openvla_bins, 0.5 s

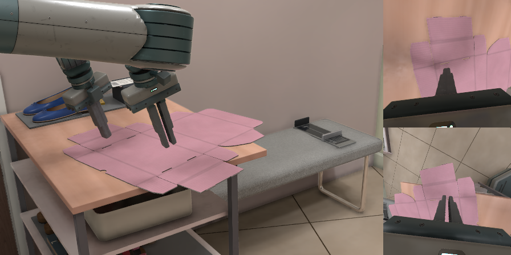R -58 32 1292, 26 83 48, -85 44 -30, 9. L -245 15 1487, 26 80 54, 64 -56 52, 0. Base. Camera 1331, -5 -93 -36

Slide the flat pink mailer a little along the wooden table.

110 146 160 124 86 101 0 128 128 128 128 128 128 0 128 128 128
